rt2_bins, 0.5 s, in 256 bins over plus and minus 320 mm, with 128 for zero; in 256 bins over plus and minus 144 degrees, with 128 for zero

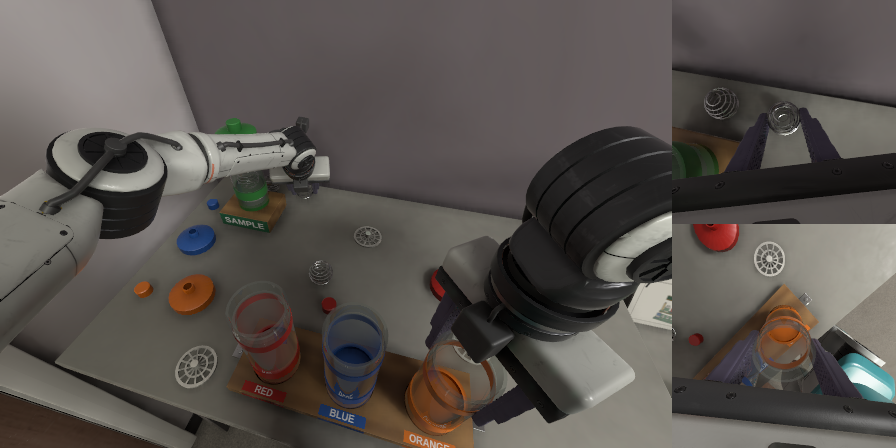R 266 -132 160, 0 0 -100, -90 -43 0, 75. L 757 123 31, 57 7 -82, 13 -99 0, 47. Base. Head 3 45. Camera 151 4 513, 70 4 -71, 5 -100 0

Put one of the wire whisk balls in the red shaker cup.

0 128 128 128 128 128 128 64 128 128 130 128 128 128 183 128 128 128 128 128
